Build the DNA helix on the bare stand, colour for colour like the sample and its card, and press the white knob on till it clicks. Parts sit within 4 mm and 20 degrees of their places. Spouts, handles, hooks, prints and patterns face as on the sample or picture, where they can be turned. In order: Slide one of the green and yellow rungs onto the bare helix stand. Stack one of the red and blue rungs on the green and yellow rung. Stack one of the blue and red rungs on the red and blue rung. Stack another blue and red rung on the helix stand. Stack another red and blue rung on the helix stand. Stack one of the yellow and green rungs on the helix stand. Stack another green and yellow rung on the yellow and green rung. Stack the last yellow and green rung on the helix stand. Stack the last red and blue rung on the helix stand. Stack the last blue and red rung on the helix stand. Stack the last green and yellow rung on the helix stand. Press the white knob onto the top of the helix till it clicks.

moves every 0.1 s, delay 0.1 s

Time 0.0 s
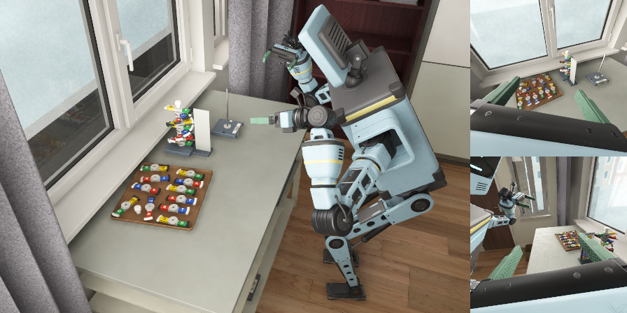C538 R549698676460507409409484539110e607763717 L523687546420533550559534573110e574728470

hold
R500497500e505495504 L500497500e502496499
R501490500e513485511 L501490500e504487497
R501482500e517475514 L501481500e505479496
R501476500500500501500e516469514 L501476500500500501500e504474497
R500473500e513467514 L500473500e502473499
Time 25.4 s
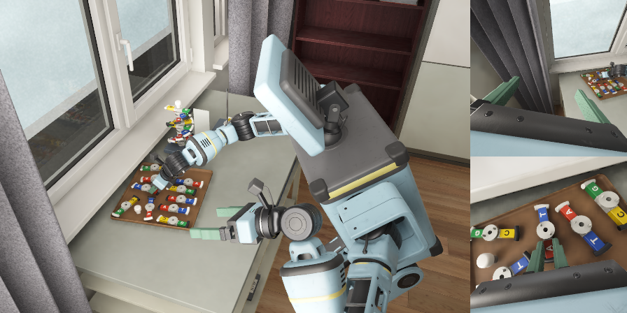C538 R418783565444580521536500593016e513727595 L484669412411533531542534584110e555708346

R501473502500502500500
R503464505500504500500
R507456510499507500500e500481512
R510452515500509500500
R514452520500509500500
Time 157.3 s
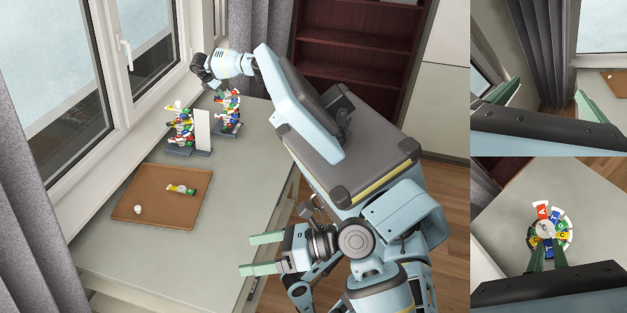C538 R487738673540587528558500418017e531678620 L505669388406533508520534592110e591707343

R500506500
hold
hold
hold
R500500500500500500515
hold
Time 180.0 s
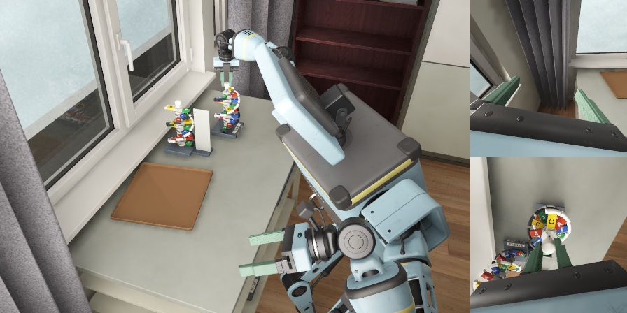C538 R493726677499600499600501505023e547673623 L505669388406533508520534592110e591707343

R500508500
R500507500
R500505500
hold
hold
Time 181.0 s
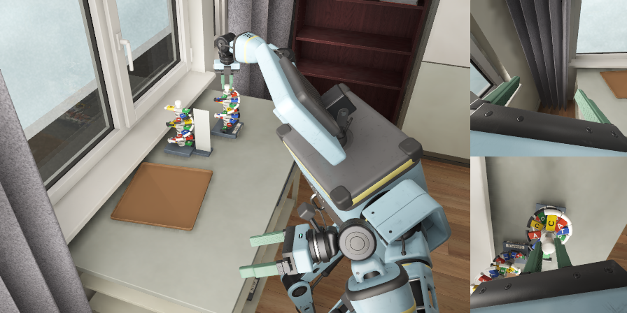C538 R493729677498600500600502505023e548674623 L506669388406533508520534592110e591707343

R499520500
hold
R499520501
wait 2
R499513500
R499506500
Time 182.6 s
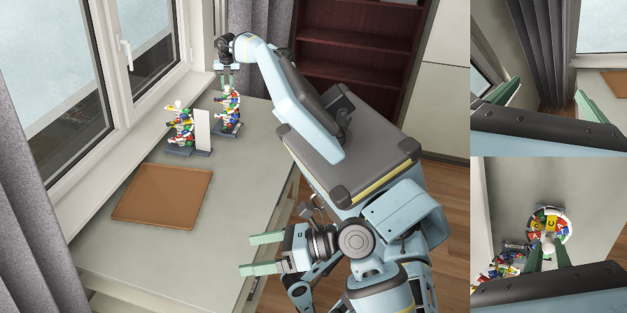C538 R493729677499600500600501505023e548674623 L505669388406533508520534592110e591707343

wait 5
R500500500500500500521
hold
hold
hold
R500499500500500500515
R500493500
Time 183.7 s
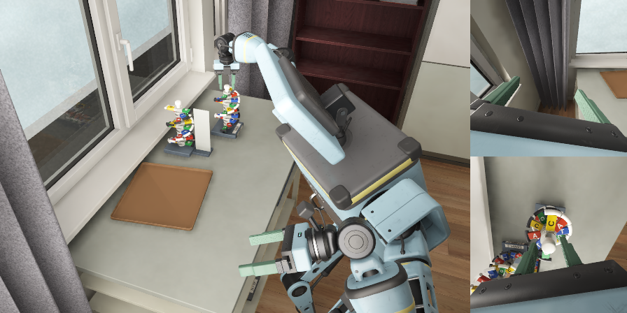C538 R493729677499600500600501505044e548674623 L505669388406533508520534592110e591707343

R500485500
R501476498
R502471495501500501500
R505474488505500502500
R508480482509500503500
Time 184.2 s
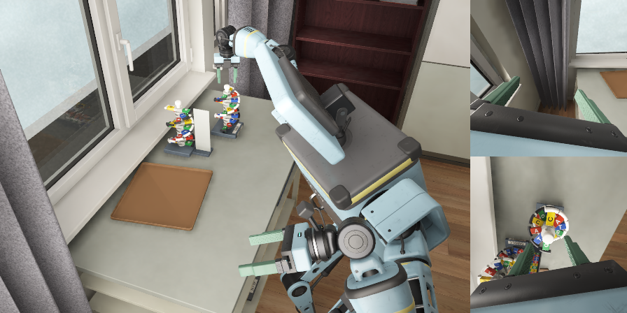C538 R494719676498600500600502505059e549670622 L505669388406533508520534592110e591707343

R510484479510500505500e545485493
R510487478510500505500
R508491480509500504500
R506494484506499503500
R503497490503499502500
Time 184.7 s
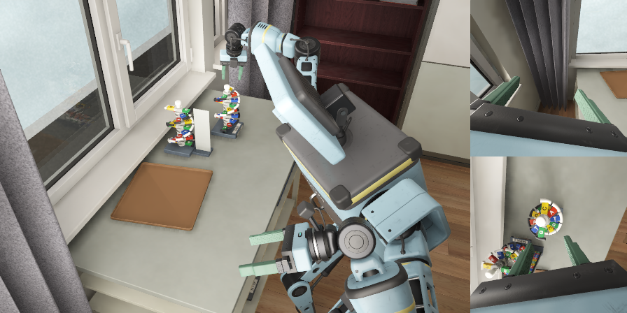C538 R499711666491598519599508506059e571661618 L505669388406533508520534592110e591707343

R501499497
R500500500
hold
hold
hold
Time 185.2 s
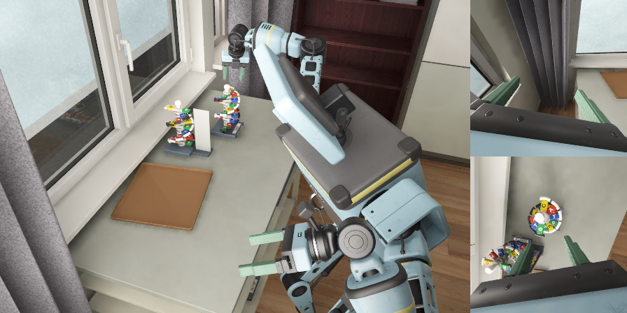C538 R500710663489597521599510507059e575660617 L505669388406533508520534592110e591707343

hold
hold
hold
hold
hold
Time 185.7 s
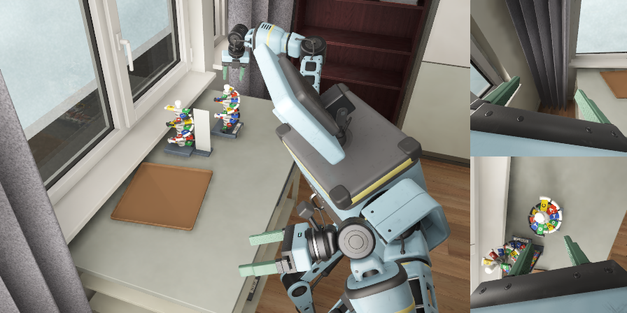C538 R500710663489597521599510507059e575660617 L505669388406533508520534592110e591707343

done
